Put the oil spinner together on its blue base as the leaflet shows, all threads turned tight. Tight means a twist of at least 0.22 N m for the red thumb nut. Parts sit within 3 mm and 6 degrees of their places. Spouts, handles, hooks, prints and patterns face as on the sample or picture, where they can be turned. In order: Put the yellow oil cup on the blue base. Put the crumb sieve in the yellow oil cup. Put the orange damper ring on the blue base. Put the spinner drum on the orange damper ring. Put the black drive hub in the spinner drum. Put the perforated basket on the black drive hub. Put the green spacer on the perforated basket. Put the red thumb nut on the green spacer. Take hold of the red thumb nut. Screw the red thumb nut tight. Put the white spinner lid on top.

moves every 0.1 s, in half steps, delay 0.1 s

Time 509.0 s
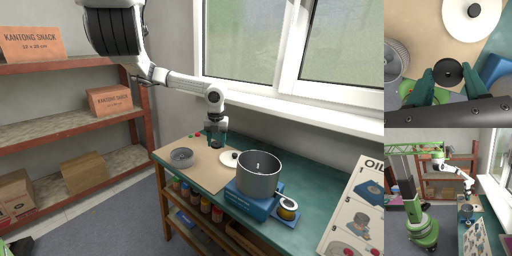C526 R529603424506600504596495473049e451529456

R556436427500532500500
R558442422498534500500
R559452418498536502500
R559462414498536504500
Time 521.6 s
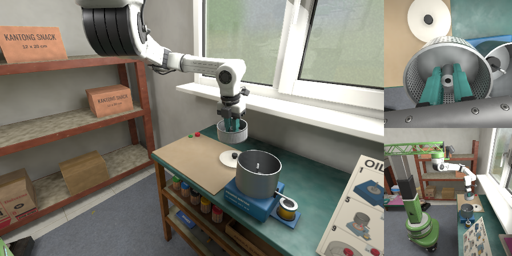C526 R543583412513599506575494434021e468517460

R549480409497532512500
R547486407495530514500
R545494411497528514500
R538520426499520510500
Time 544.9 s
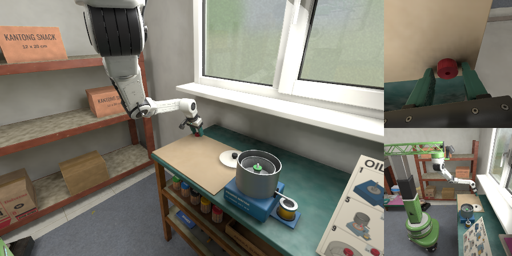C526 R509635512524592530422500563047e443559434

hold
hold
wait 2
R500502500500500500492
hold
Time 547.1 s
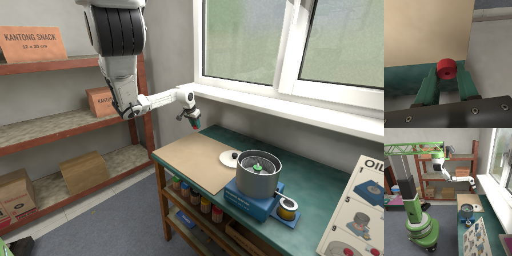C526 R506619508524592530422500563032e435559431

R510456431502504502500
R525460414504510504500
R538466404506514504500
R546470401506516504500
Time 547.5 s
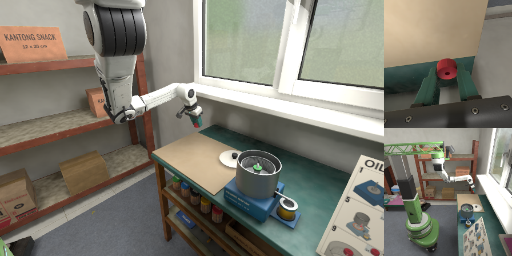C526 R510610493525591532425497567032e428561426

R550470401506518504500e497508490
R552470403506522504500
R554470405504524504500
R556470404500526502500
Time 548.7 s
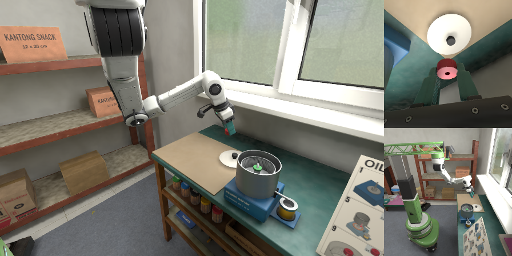C526 R545590430537591518474491596032e443565427

R554478399494534500500
R548478395492534500500
R542478393492536500500
R532478390492536500500
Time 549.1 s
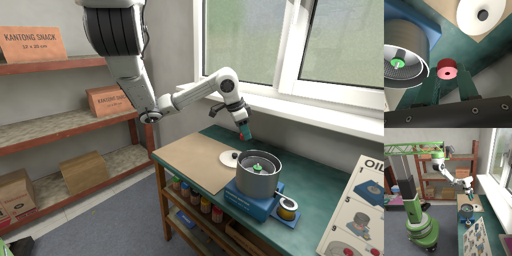C526 R556585409540592505500495600032e458564430

R524482390492532502500
R514502403494524502500
R507526421498514500500
R501538452
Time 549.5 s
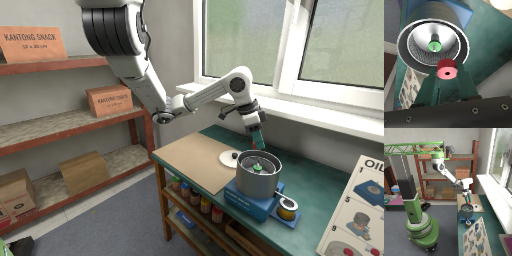C526 R560583387538592492520500598032e472564429

R501538480
R500524496
hold
hold
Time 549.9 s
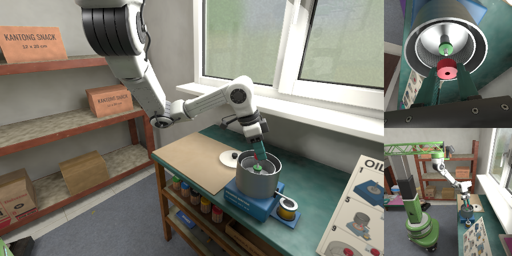C526 R560589382538592492521500598032e471567425

R500516500
R500530500
R500534500
R500528502
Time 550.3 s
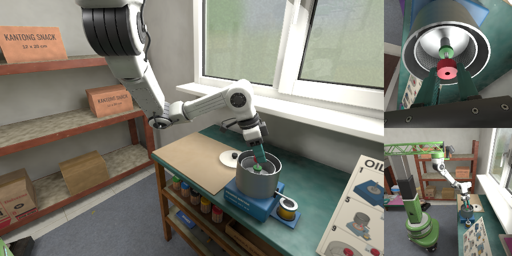C526 R561593382538592492521499598032e470568424

R500522500
R500516500
R498512500
R498512500
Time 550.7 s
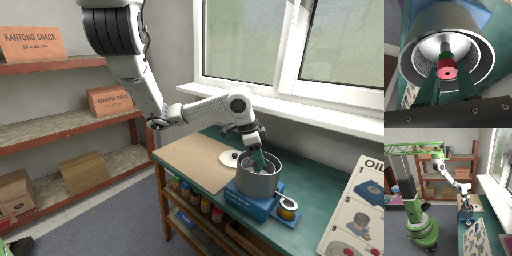C526 R561597382538592492521500598031e468569423

R500512500
R500512500
hold
hold
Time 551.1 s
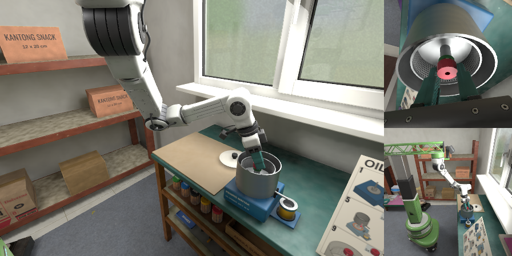C526 R561599383538592492521500598032e467569423

R500504500500500500511
hold
hold
hold
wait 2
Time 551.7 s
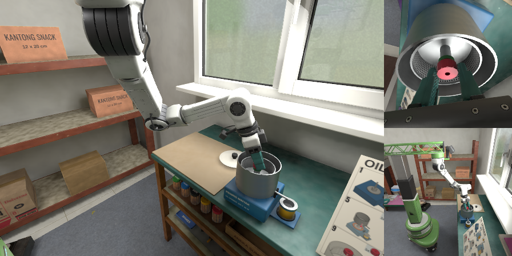C526 R561599383538592492521500598041e467569423

R498502500500500504500
R498504500503500516500
R496506500506500528500
R496506500508500534500
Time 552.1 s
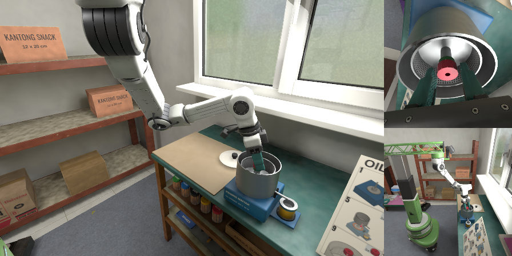C526 R560599383531595493521500598042e469569423

R494506500508500534500e577472513
R494504500508500534500e577460519
R494502502506492534500e571458518
R498502500503452522500
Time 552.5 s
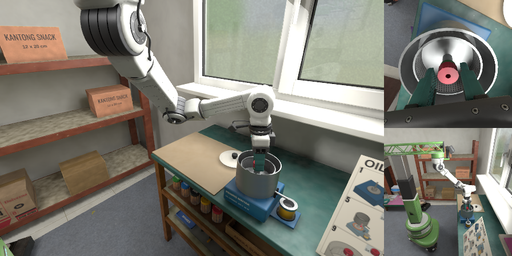C526 R559600383506600499521500598042e485563426

R500502500500410508500
R498502500500388500500e485542455
R500502500500384498500
R500504500500384498500e492526466
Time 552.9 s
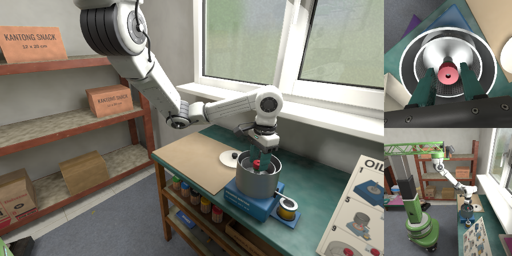C526 R559600383500600500457500590043e488566420

R500502500500384500500e497508488
R500502502500384500500e502498500
R500502498500384500500e502498502
R500502498500384500500e502498502
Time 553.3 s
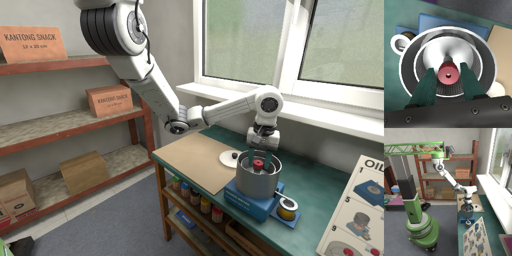C526 R559600383500600500404500527043e487570416

R500502500500390500492e502498502
R500502500500430500500
R500502500500474500500
hold
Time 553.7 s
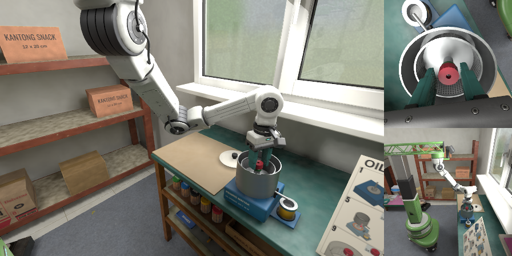C526 R559600383500600500406500465042e487570415

hold
R500502500500500500492
hold
R500502500500500500492
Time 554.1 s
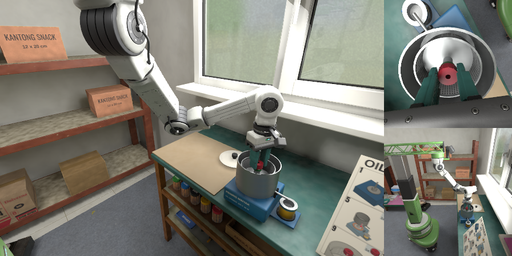C526 R559600383500600500407500464032e487570415

hold
R500502500500500500492
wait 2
R500502500500550500500e508478532
R500502500500598500500
R500502500500616500500e520450559
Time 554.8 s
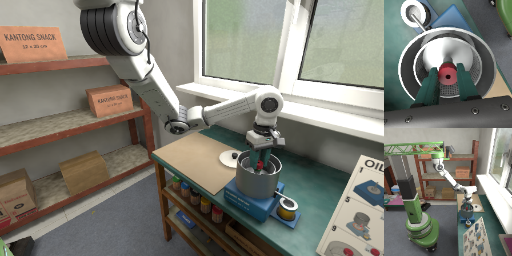C526 R559600383500600500403500477031e487569417

R502502500500618500500
R502504500500620500500
R502504500500620500500e521446549
R502504500500620500500
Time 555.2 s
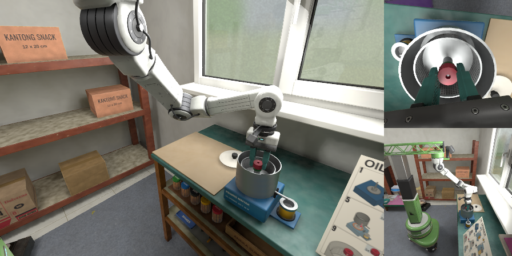C526 R558600383500600500419500559031e491559428

R502504500500618500500
R502504500500618500500e524444537
R502504500500620500500
R502504500500620500500
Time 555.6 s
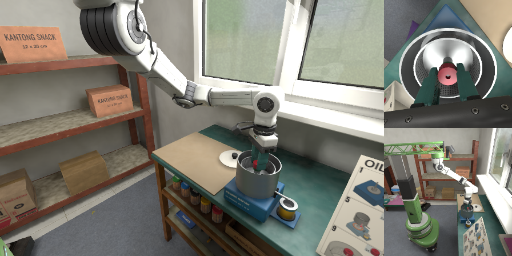C526 R558600383500600500493500600031e496548437

R502504500500620500500
R502504498500620500500e525446521
R502504498500618500500
R502504498500618500500
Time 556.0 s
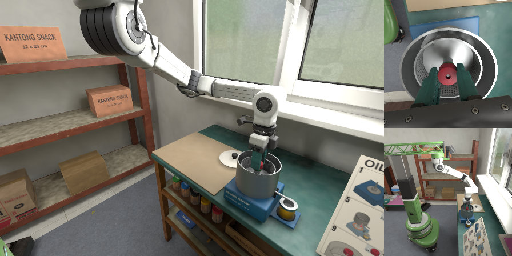C526 R558600383500600500572500569031e500537442

R502504498500620500500e525450513
R502504498500620500500
R502504498500620500500
R500504498500620500500
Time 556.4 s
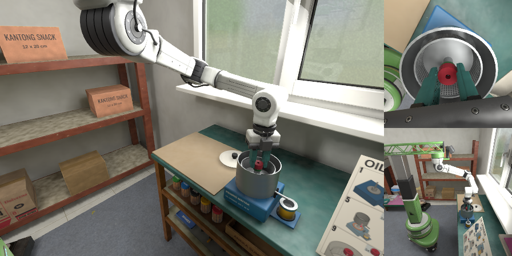C526 R559600383500600500599500489031e505527444

R500504498500618500500e522456503
R500504498500618500500
R500504498500620500500
R500504498500620500500
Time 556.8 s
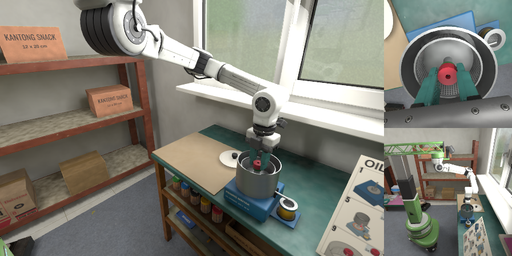C526 R559600383500600500555500417031e509519445

R500504498500610500500e520464497
R500504498500570500500
hold
hold
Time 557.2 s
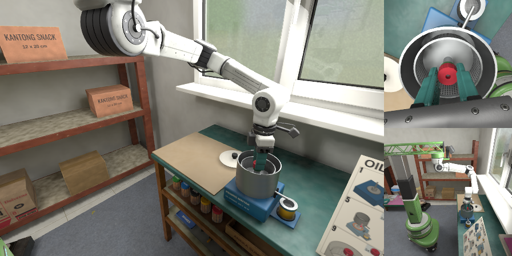C526 R559600383500600500486500401031e512513445

R500504500500500500500
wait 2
R500504500500498500510
R500504500502498500509
hold
R500504500500500500500
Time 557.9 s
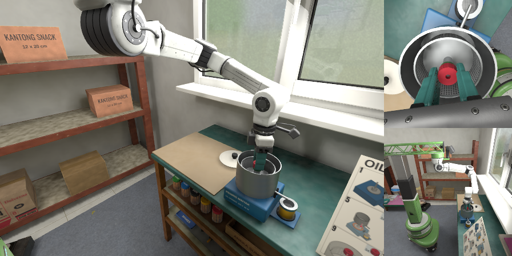C526 R559600383500600500483500401031e512512445

hold
hold
R500502500500490500500
R500500500500450500500
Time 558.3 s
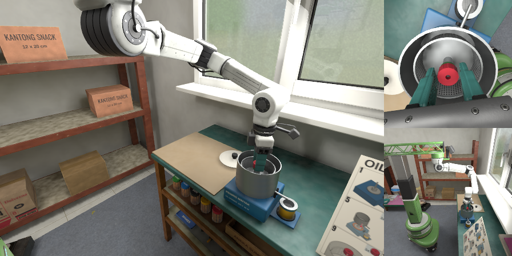C526 R559601383500600500483500401040e512513445

R500500500500404500500
R498502500502382500500
R498502500500378500500e486528499
R500502500500378500500
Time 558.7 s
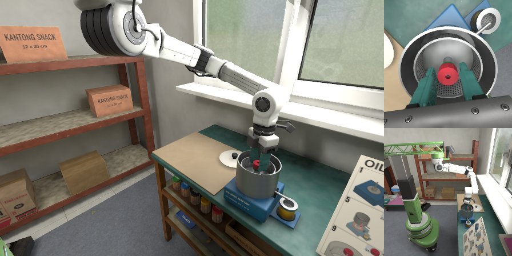C526 R559601383500600500540500408040e510518445

R500502500500378500500
R500502500500378500500
R500502500500378500500e484536495
R500502500502378500500
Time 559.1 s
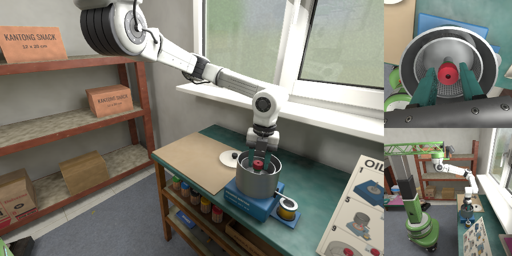C526 R559600383500600499597500474040e505526444

R500502500502378500500
R498502498500378500500
R498502500500378500500e479544485
R500502500500380500500
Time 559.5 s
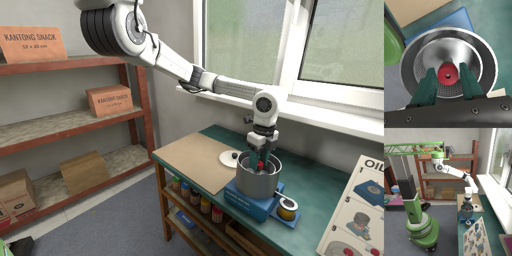C526 R559600383500600500580500560040e501536442

R500502500500380500500
R500504498500378500500e478548475
R500502500500378500500
R500502500500378500500
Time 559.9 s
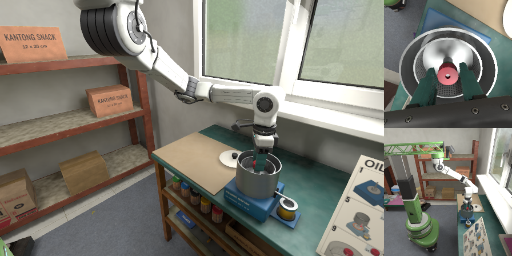C526 R558600383500600500504500600040e496546438

R500502500500378500500e480550465
R500502500502378500500
R500502500502378500493
R500502498500378500500e483548453
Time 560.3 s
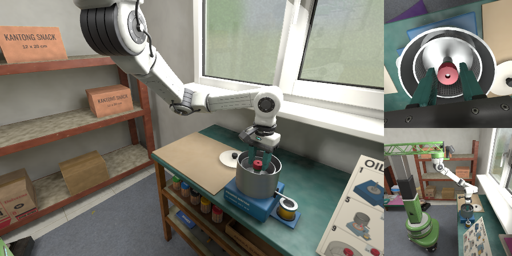C526 R559600383500600500424500565040e491557430

R500502500500388500500
R500502500500428500500
R500504498502482500500
R500502500502546498493
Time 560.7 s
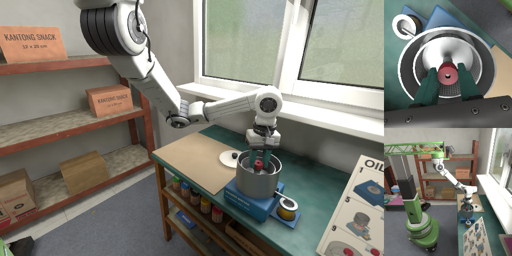C526 R558600383500600499400500495033e488566420

R500502500500596500500e517458547
R500502500500618500493
R500502500500622500500e523442553
R500502500500624500500
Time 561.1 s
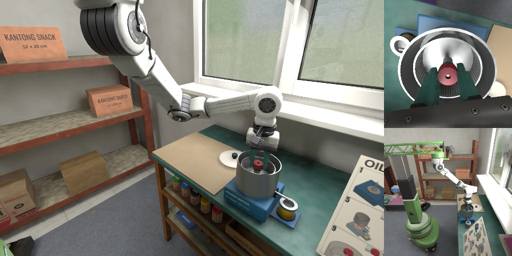C526 R558601383500600500413500548032e490560427

R500502500500624500500
R500502500500624500500e526442539
R500502500500622500500
R500502500500622500500
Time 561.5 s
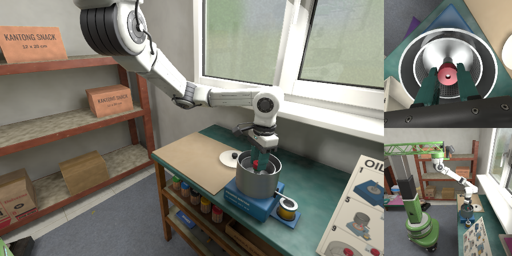C526 R558601383500600500484500599032e495548436

R500502500500622500500e528442526
R500502500500622500500
R500502500500622500500
R500502498500622500500
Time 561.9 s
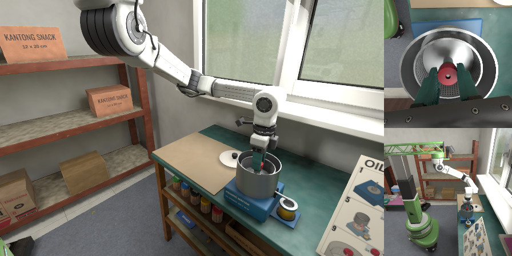C526 R558601383500600500567500574032e500537442

R500502498500622500500e525446513
R500502498500622500500
R500502498500622500500
R500502498500622500500
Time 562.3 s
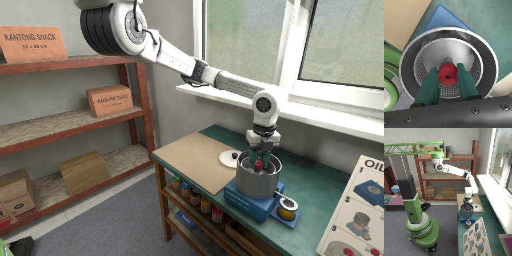C526 R559601383500600500600500494032e505527444

R500502498500622500500e520456505
R500502498500622500500
R500502498500622500500
R500502498500622500500e518460501
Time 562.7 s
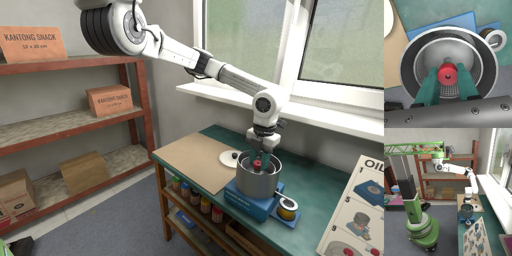C526 R559601383500600500557500418032e509519445

R500502500500614500500
R500502500500572500500
R500502500500528500500
hold
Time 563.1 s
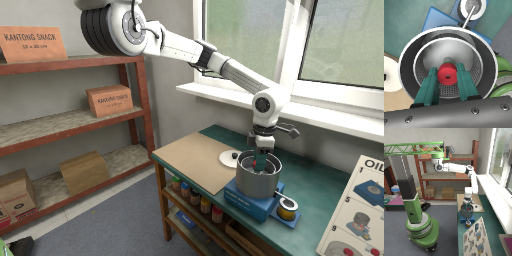C526 R559601383500600500486500401032e512513445

hold
R500502500500500500510
R500502500500500500508
hold
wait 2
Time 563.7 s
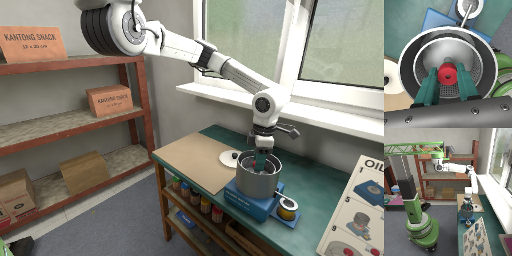C526 R559601383500600500483500401034e512513445

hold
R500502500500492500500
R500502498500450500500
R500502500500404500500e488518503
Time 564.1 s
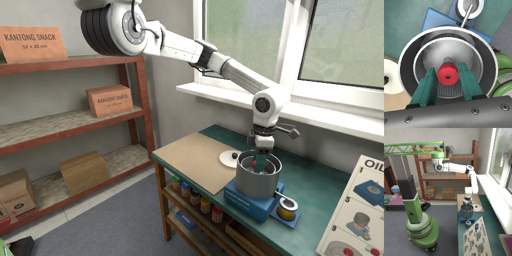C526 R559601383500600500486500401040e512513445

R498502500500382500500
R500502500500378500500
R500502498500378500500e482534501
R500502500500378500500
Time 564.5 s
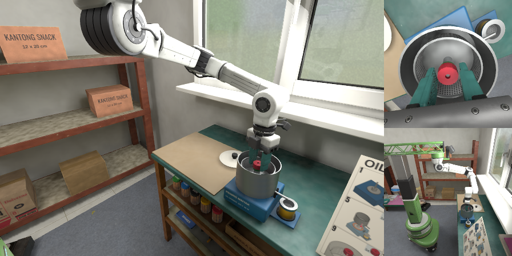C526 R559601383500600500560500420040e509519445

R498502500502380500500
R498502500502380500500e482536495
R500502500500378500500
R500502500500378500500e480540493
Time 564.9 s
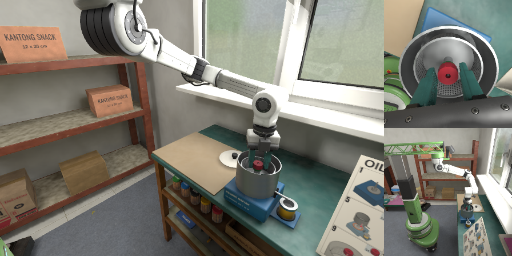C526 R558601383500600500600500496040e505528444

R500502500500378500500
R500502500500378500500
R500502500500378500500e479544483
R500502498502378500500
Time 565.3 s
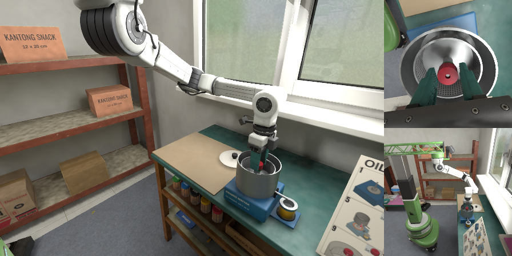C526 R559601383500600500565500576040e500538442

R500502498502378500500
R500504500500378500500e478550473
R500502500500378500500
R500502500500380500500
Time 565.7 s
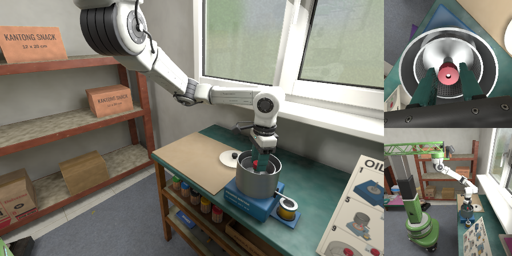C526 R559601383500600500481500598040e495548436

R500502498500380500500e480550463
R500502500500378500493
R500502500502378500500
R500502500502386500500e483542455
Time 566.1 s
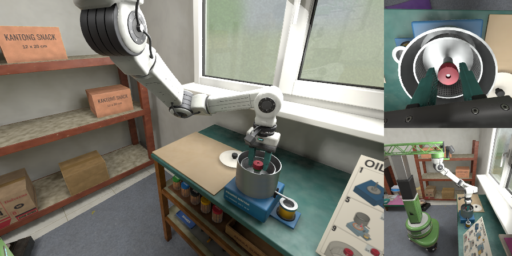C526 R559601383500600499412500547040e491560428

R500502500500428500500
R500502500500482498493
R500502500500546498500
R500502498500596500500e519458545
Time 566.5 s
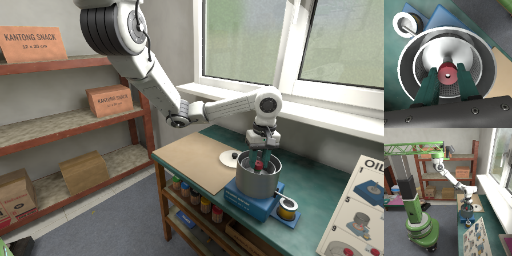C526 R559601383500600500400500496032e488565421

R500502498500618500500
R500504498500622500500
R500504500502622500500e525442547
R500504500502622500500
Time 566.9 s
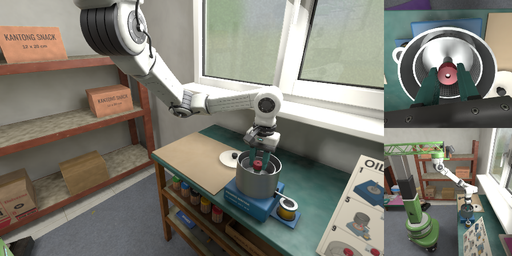C526 R559601383500600500426500567032e492557430

R500502500500622500500
R500502500500622500500e526444533
R500502500500622500500
R500502500500622500500
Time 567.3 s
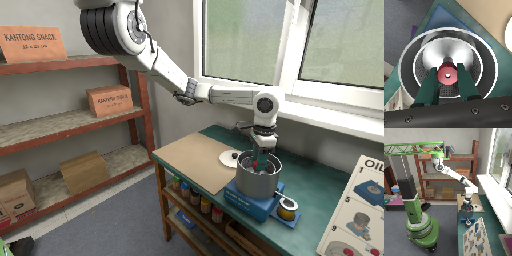C526 R559601383500600500507500600032e497545438

R500502500502622500500e525444521
R500502500502622500500
R500502500502622500500
R500502500500622500500e525448513
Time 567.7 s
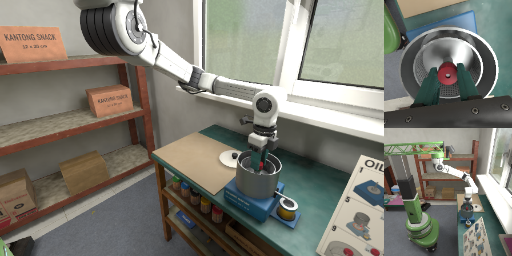C526 R559601383500600500582500557032e502534443

R500502500500622500500
R500502500500622500500
R500502500500622500500
R500502500500622500500e520458503
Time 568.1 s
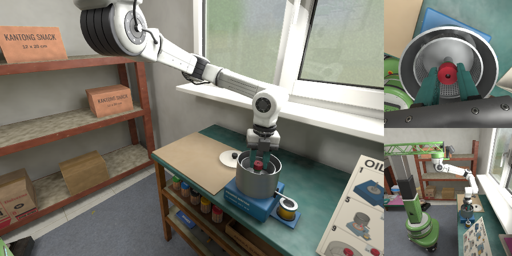C526 R559601383500600500596500471032e506524445

R500502500500622500500
R500502500500622500500e520458501
R500502500500622500500
R500502500500614500500
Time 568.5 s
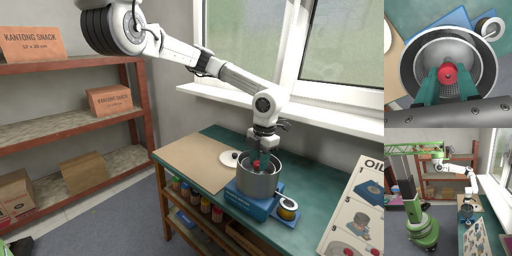C526 R558601383500600500537500407032e511516445

R500502500500572500500
hold
R500502500500504500500
hold
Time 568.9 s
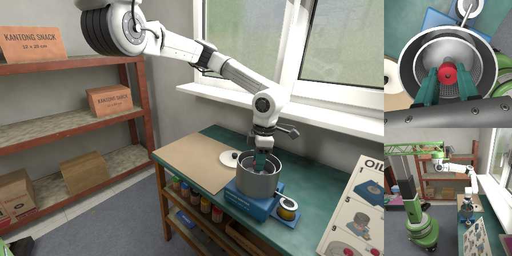C526 R558601383500600500484500401032e512513445

R500502500500500500510
R500502500500500500508
hold
hold
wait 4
